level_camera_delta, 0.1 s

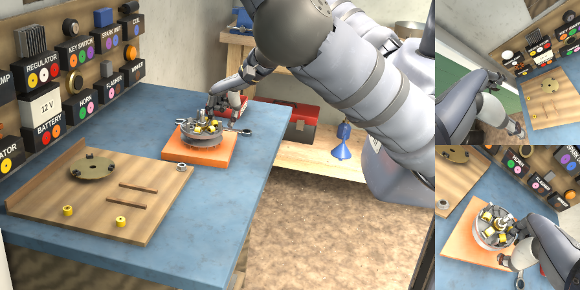R 40 488 1070, 0 100 -1, -93 0 36, 18, tips 15 23 125, 14 70 126, 6 43 74, -10 40 66, -21 39 60. L -118 126 789, 0 100 0, 100 0 -8, 96, tips 15 12 123, 21 -106 124, 4 -106 125, -13 -107 122, -28 -104 102. Base. Camera 570, 3 46 89, 100 -6 0

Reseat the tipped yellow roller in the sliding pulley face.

R500500502500500500499t500500500i500500500m500500500l500500500 B500500500
